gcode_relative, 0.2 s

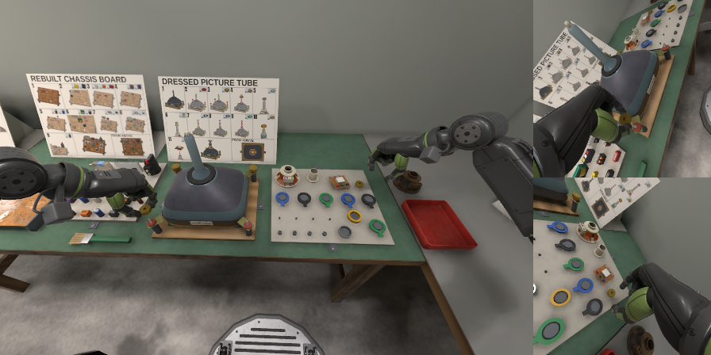R 511 -311 114, 1 0 -100, 82 58 1, 21, tips 15 22 124, 15 72 125, 6 43 75, -10 40 66, -22 39 60. L 367 309 118, 1 0 -100, -76 65 -1, 10, tips 16 -29 124, 16 -63 125, 7 -45 63, -10 -43 56, -22 -42 51. Base. Head 2 47. Camera 100 3 524, 68 2 -73, 3 -100 0

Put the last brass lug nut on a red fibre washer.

T1 G91 G1 X23.2 Y6.4 Z-29.2 A0.0 B0.0 C0.0 S20.4
T2 G91 G1 X1.2 Y6.8 Z-6.0 A-0.3 B0.0 C0.5 S0.0
